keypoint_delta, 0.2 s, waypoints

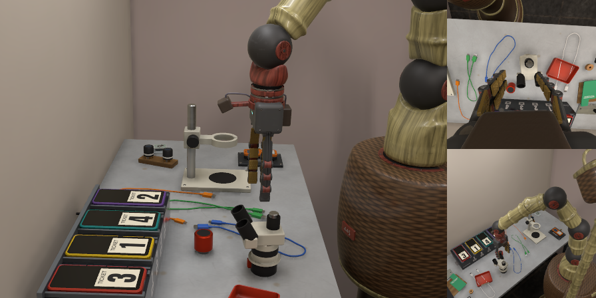R 92 461 1028, 0 100 1, 8 1 -100, 74. Camera 651, 1 35 94, 100 -3 0

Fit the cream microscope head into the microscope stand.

R513523473497501499504500500
